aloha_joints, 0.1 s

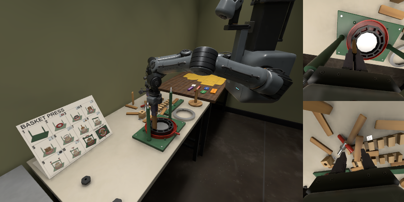R joints 94 37 -106 56 -74 17 -32, 635 -356 121, 8 15 -99, -61 -78 -17, 46. L joints 112 11 -120 78 -69 26 -54, 566 90 184, 0 0 -100, -50 -87 0, 11. Torso joints 346. Base. Camera 516 904 664, 7 -90 -44, -100 -7 -2
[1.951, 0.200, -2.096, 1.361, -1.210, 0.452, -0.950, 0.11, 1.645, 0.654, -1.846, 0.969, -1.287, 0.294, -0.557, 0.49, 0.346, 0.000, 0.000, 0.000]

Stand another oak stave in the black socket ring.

[1.942, 0.200, -2.099, 1.359, -1.203, 0.445, -0.948, 0.00, 1.666, 0.568, -1.975, 0.866, -1.285, 0.332, -0.453, 0.49, 0.352, 0.000, 0.000, 0.000]
